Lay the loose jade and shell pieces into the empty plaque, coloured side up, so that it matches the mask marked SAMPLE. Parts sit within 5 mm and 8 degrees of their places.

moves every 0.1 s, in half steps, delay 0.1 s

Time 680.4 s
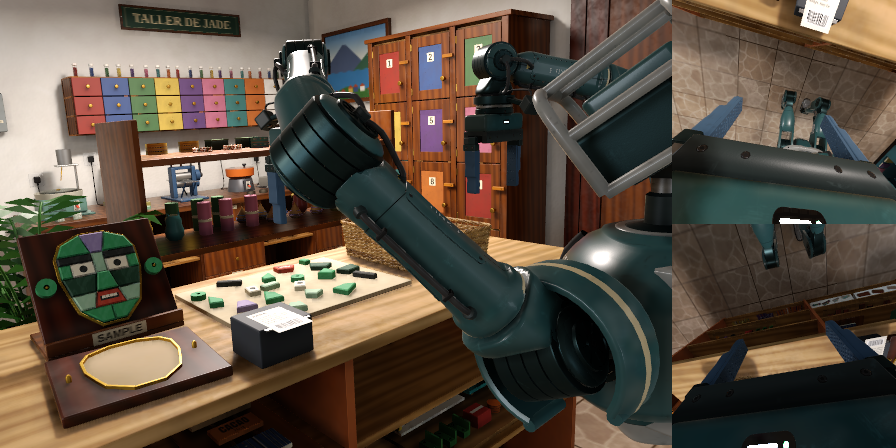C511 R570533489500600501424500435110e642497499 L491535447500600500577500564110e498507377

hold
R500496500 L500496500
R500484500e500484500 L500484500e500484500
R500470500e500466500 L500468500e500468500
R500458500e500458500 L501456498e500458500
R500448500e498458499 L500450500e503456503
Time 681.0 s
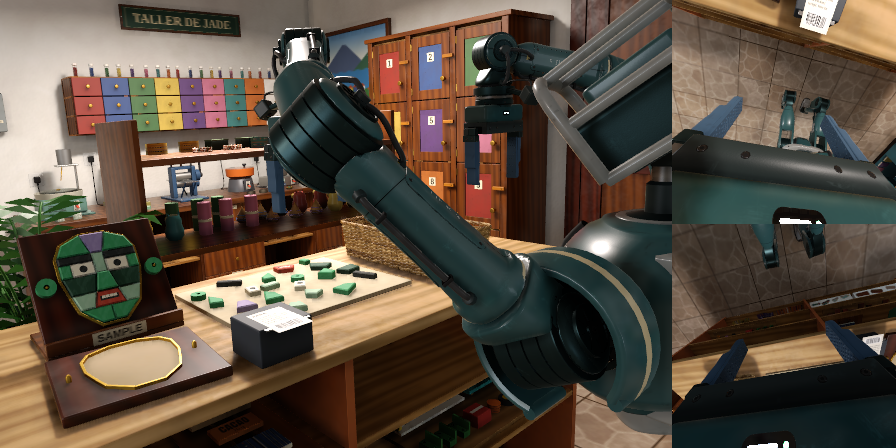C511 R570528489500600501424500435110e642494499 L491529447500600500577500564110e498503377

R500452500e498458499 L500454500e503456503
R500458500e500460500 L500458500e502458501
R500460500e500460500 L500460500e500460500
R500460500e500460500 L500460500e500460500
R500460500e500460500 L500460500e500460500
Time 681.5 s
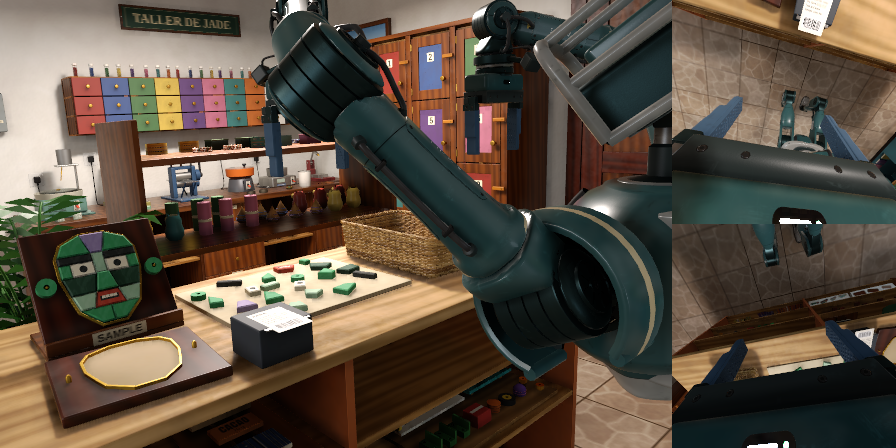C511 R570515489500600501424500435110e641482499 L491517447500600500577500564110e498491377

R500462500e500460500 L500462500e500462500
R500462500e500460500 L500462500e500462500
R500468500e502462501 L500468500e497464497
R500480500e503468503 L500480500e495470496
hold
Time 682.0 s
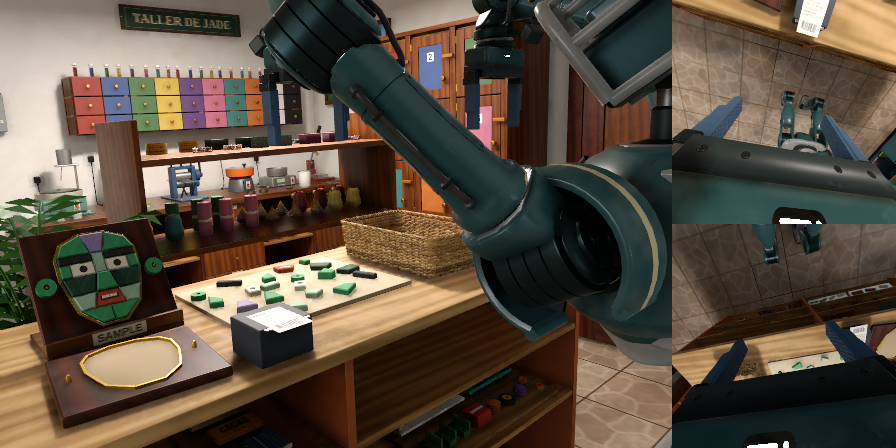C511 R570505489500600501424500435110e642471499 L491507447500600500577500564110e498480377

hold
hold
hold
hold
L500498500 B500500501
B501500506
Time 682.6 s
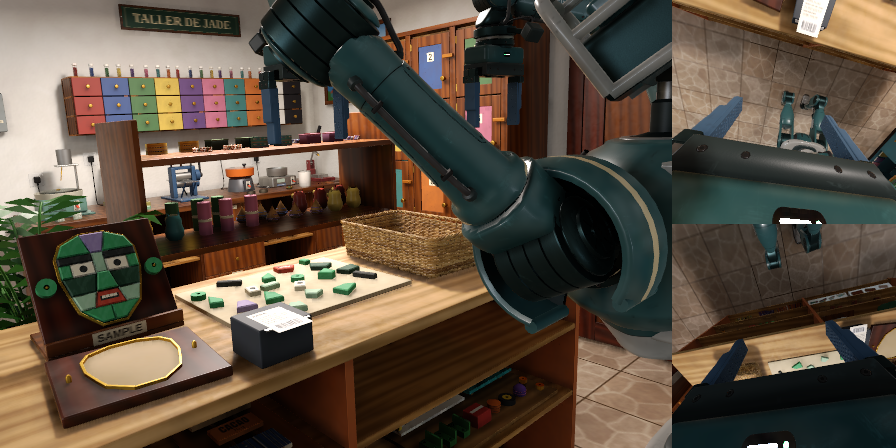C511 R570505489500600501424500435110e642469499 L491507447500600500577500564110e498479377

B502500514
B503499522
B504499530
B505499538
B507499545
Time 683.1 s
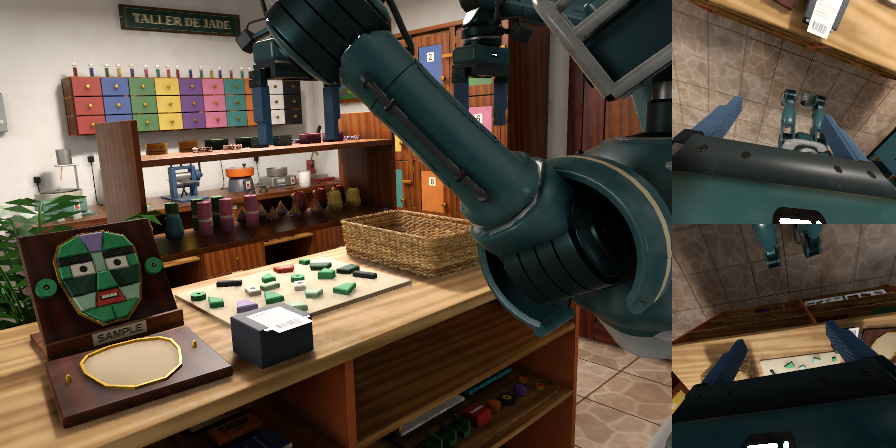C511 R563505488500600501429500430110e635469502 L488507440500600500571500570110e500479371

B508499552
B508499557
B508499563
B509499568
B510499572
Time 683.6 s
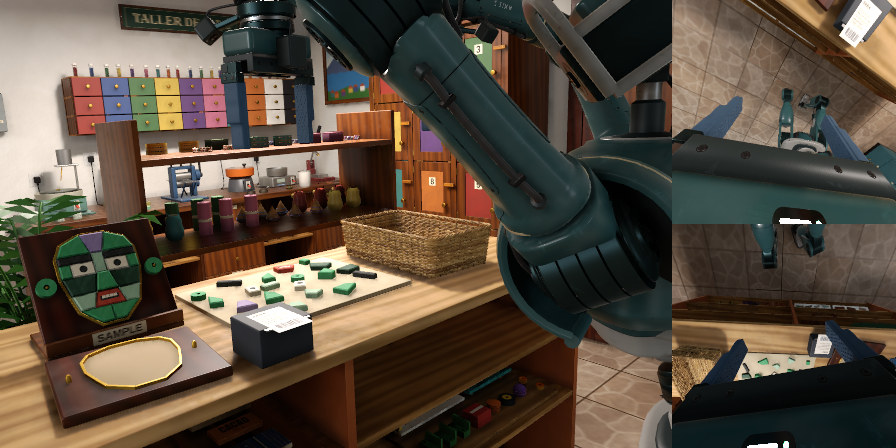C511 R544505480500600501446500416110e613469510 L481507417500600500554500584110e507479354

B511499575
B511499577
B511499579
B512499581
B512499582
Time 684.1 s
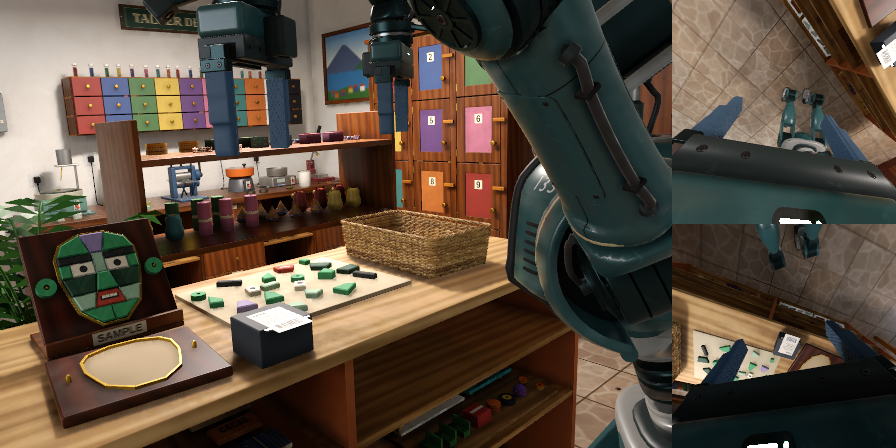C511 R522505464500600501473501404110e580469513 L480507385500600500527500596110e523479332

B511499581
B511499579
B511499576
B510499573
R500500500 B509498569
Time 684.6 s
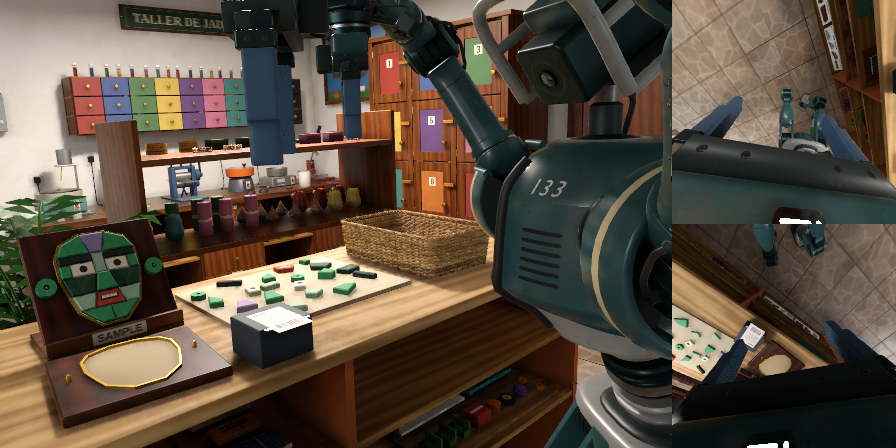C511 R505505441500600501503501400110e545469505 L489507353500600500497500600110e547479316

B509498565
B509499560
B508500554
B507499547
B505499540
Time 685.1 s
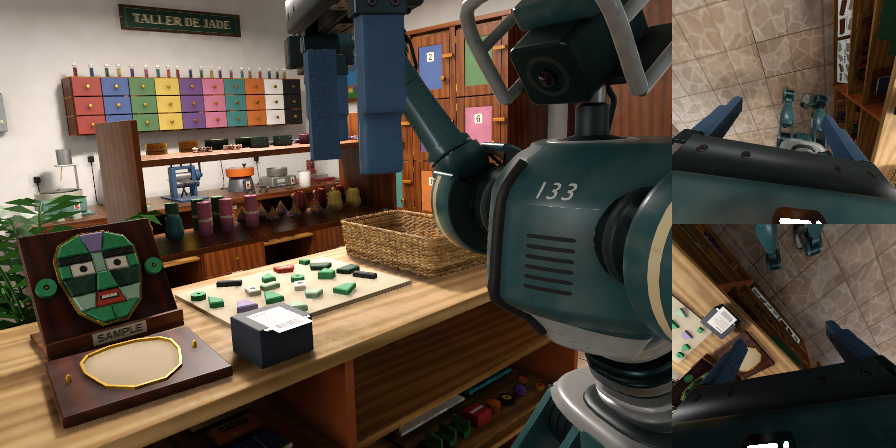C511 R497505421500600501527501404110e521469492 L502507332500600500474500596110e568479309

B504499533
B503500525
B503500517
B502500509
B501497502
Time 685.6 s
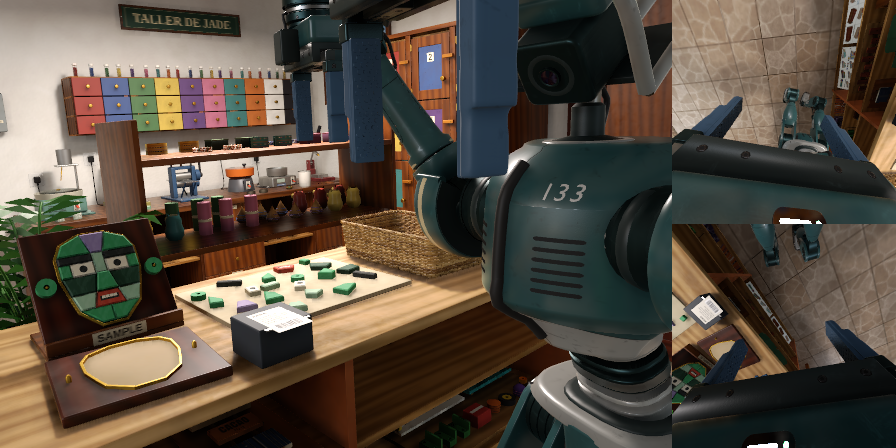C511 R496505412499600500536501407110e510469483 L510507323500600500464500593110e578479307

B502491499
B506483500
B509476500
B510473500
B509474500
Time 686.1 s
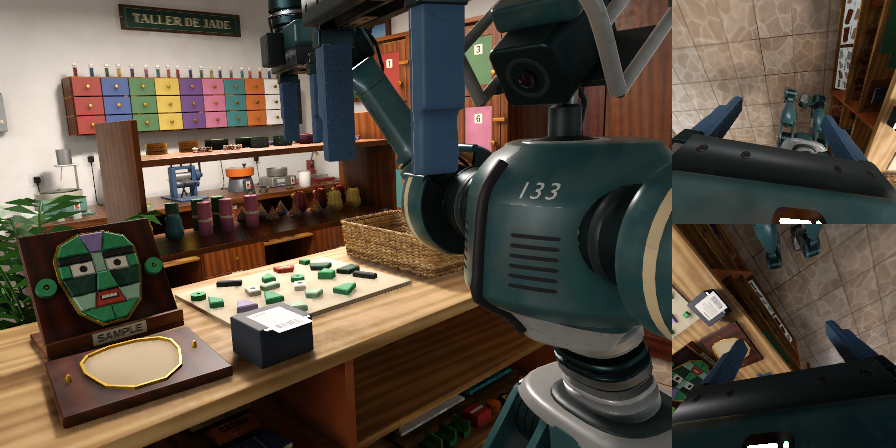C511 R491505417499600500536501407110e505469489 L505507329500600500464500593110e574479313

B508478500
B505484500
hold
hold
hold
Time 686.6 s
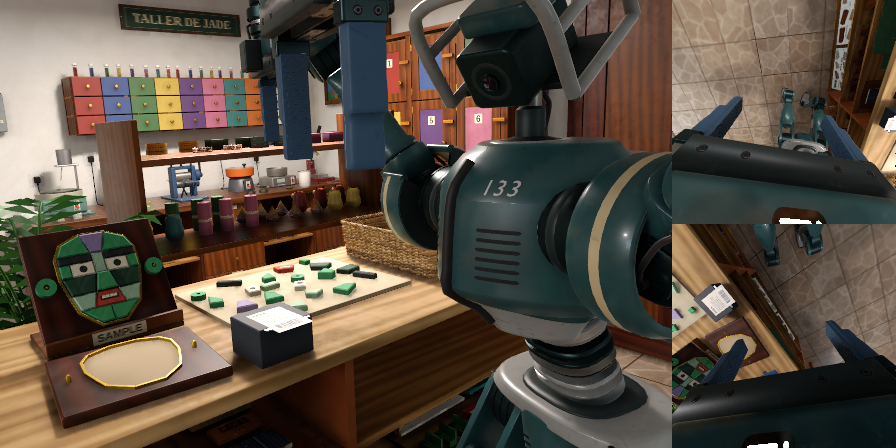C511 R484505426500600500536500407110e498469497 L498507338500600500464500593110e567479321

hold
hold
hold
hold
hold
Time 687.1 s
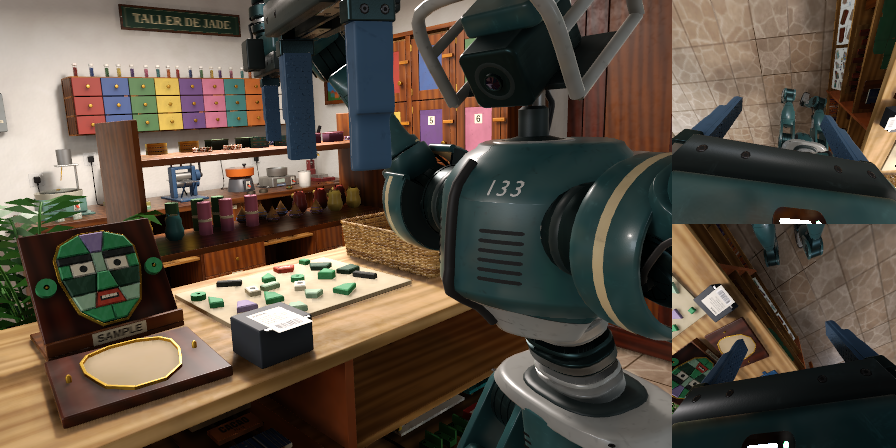C511 R484505425499600500536500407110e499469497 L499507337500600500464500593110e567479321

R499500502
R495502503498502499500
R488504508497504497500
R481506513493506496500e483516520
R476506516491508495500e475524526
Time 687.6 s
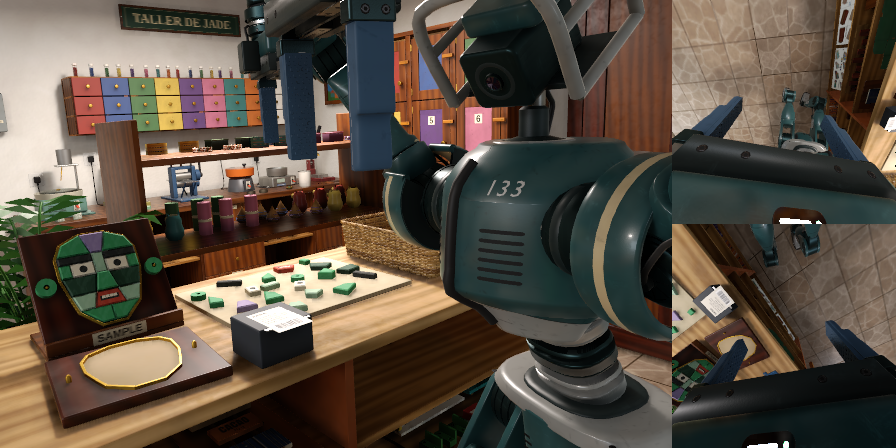C511 R483505427501600498534498406110e498470498 L499507337500600500464500593110e567479321

R469510521490510494500e474530530
R462514526488512492500e474536536
R460518532487514491500e472542542
R455522538487518491500e471548546
R450528544486520488500e473556550
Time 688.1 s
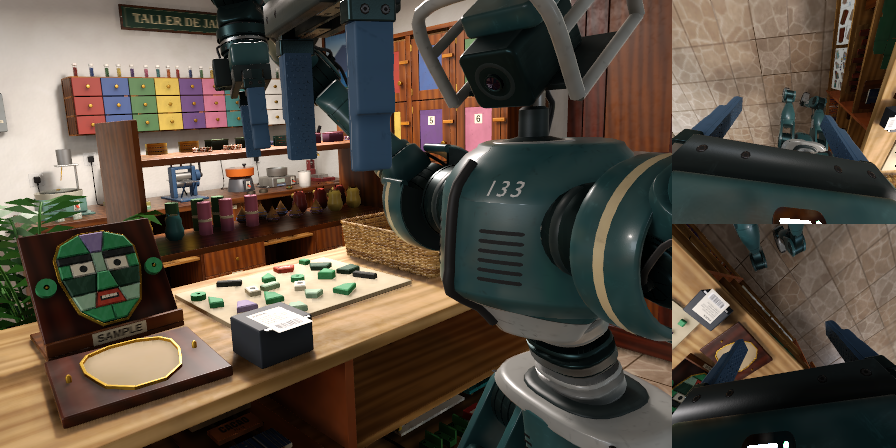C511 R473509434507599486523485404110e491479507 L498507337500600500464500593110e567479321

R444536550485524487500e478564557
R444544557485528487500e484570562
R444550565485532487500e491576563
R445556574485534487500e501580567
R448564579488538487500e511582567
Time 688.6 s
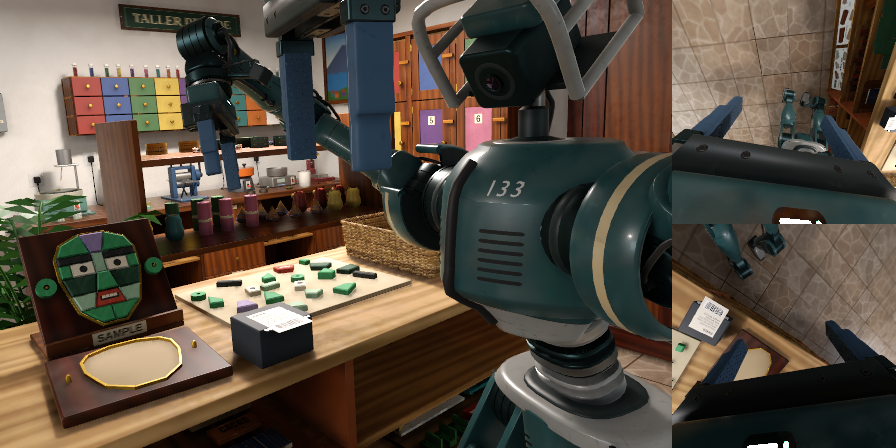C511 R457521449513594469494470405110e485498524 L498507337500600500464500593110e567479321

R453572589489540485500e522582566
R459578597492542485500e532584564
R467584603493546486500e546580563
R479588611496550486500e563570562
R491588618500550484500e573564557
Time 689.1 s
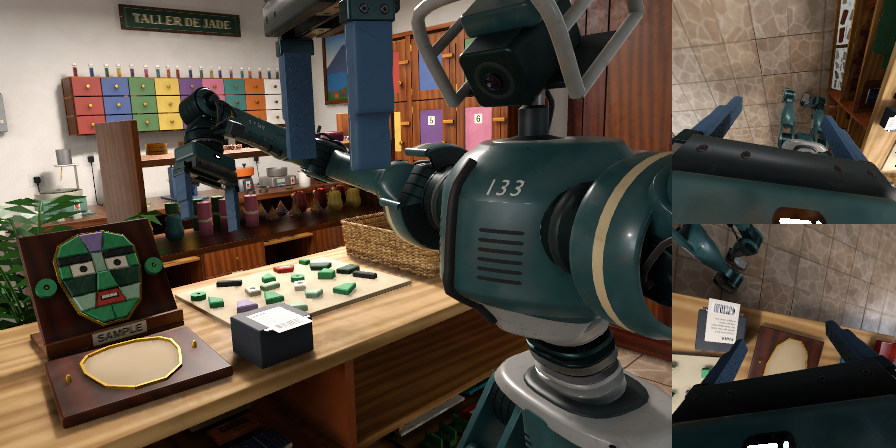C511 R446542476510589455453464419110e493520542 L498507337500600500464500593110e567478321

R503586623503550484500
R516586626506552487500
R530582628509552487500e597538538 Le500500500
R543574629512550486500e599522529
R554564630515550486500e600512522
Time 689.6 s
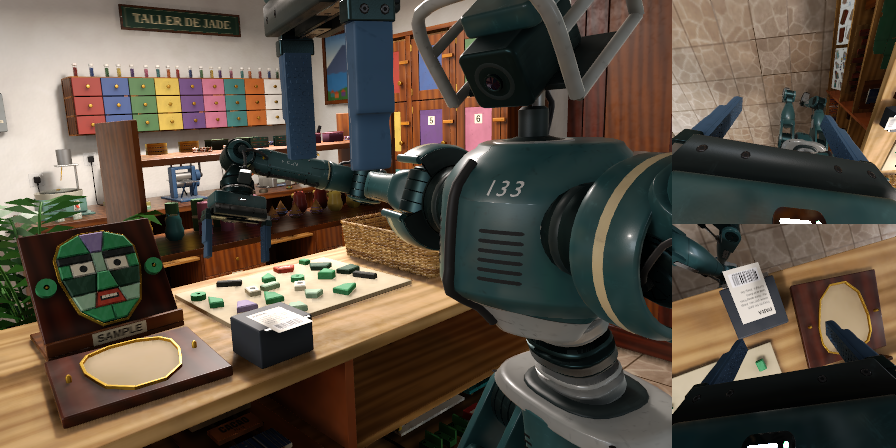C511 R450566510500590456416476452110e517536555 L498506337500600500464500593110e567479321

R562554624516548487500e596506514
R572546619519546487500e594496507
R577534613520544488500e597488501
R581524606520540488500e588480496
R581514596520536488500e579478491
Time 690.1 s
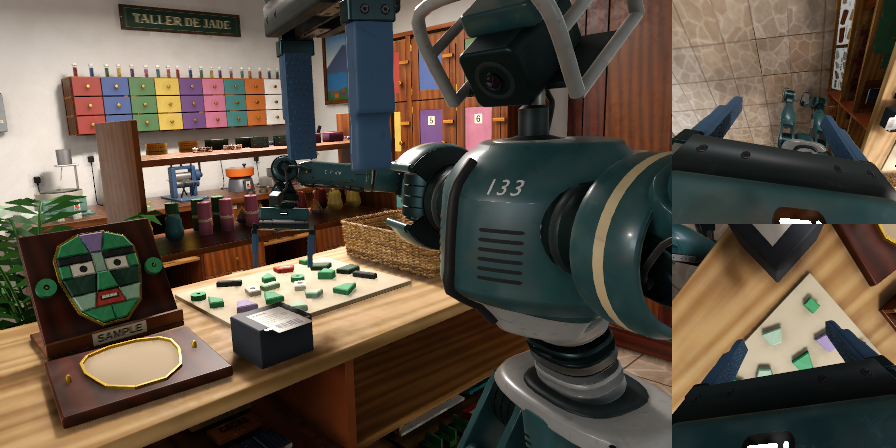C511 R469579544494596472401492492110e544536559 L498507337500600500464500593110e567478321

R579506586521534491500e571478487
R575500575521530491500e567474483
R570496565518526491500e557472483
R561492555516524493500e546474484
R553490545514520493500
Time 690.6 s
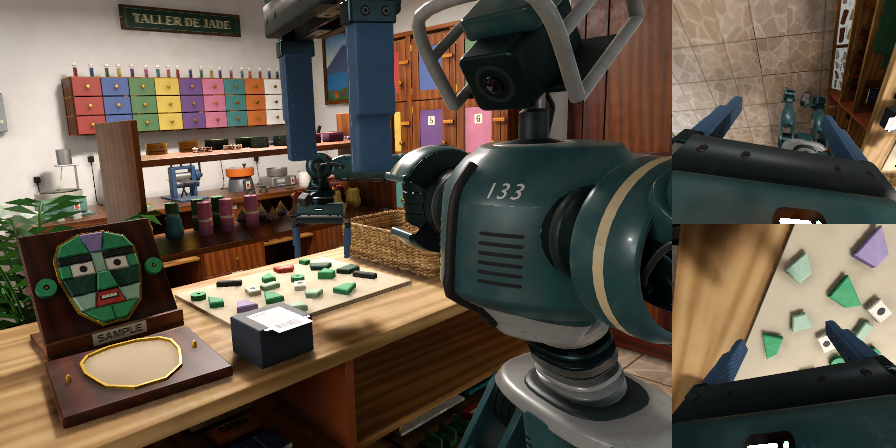C511 R489580565497600491402499521110e564530555 L498507337500600500464500593110e567479321

R544490535511514493500
R532492524508510497500
R521494515507506498500
hold
R502500501
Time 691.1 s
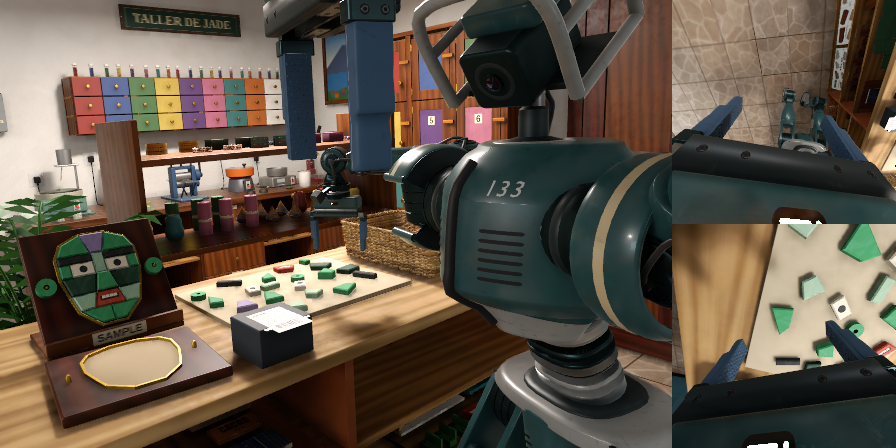C511 R499578573500600500405500531110e571525552 L498507337500600500464500593110e567479321

hold
hold
R500544500
R500582497
R498570496
R498540499499502502500
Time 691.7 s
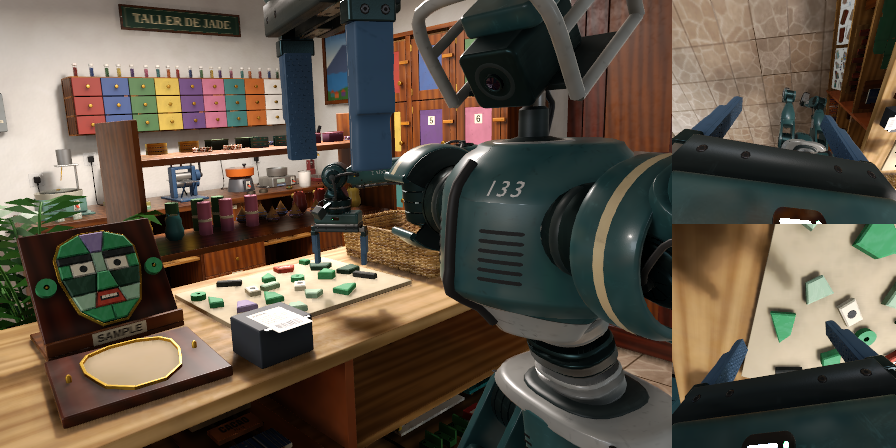C511 R499587573500600500405500531110e571527552 L498507337500600500464500593110e567479321

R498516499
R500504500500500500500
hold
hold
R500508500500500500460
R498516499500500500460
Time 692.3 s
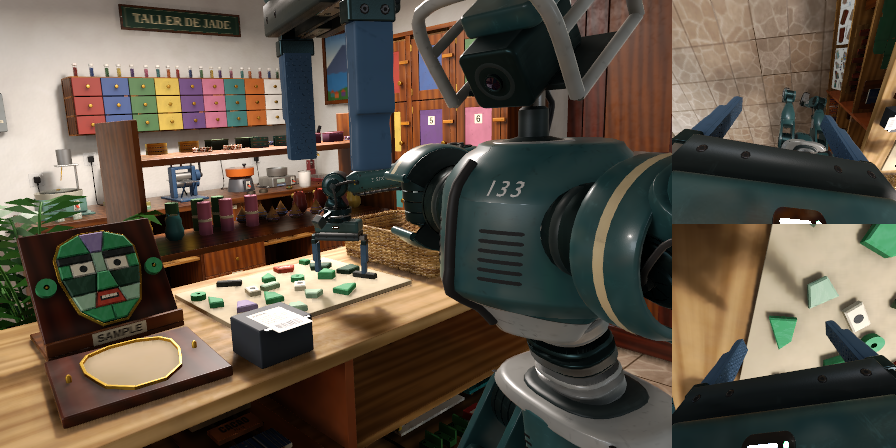C511 R499592572500600500405500531110e571528552 L498507337500600500464500593110e567479321

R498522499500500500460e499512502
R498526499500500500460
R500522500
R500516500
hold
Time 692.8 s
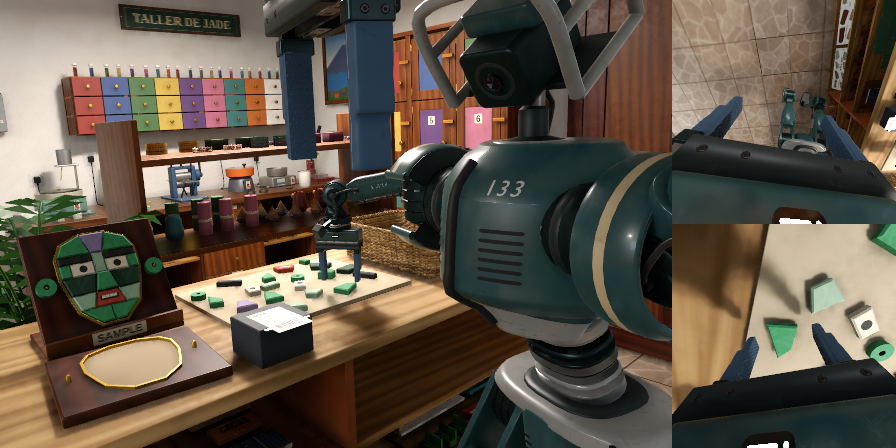C511 R498598572500600500405500531075e570530552 L498507337500600500464500593110e567479321

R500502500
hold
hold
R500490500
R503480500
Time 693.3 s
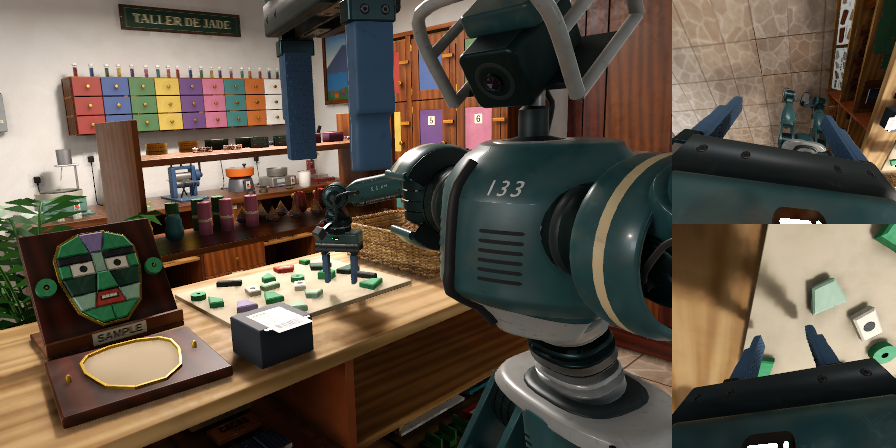C511 R498599572500600500405500531058e570530552 L498507337500600500464500593110e567479321

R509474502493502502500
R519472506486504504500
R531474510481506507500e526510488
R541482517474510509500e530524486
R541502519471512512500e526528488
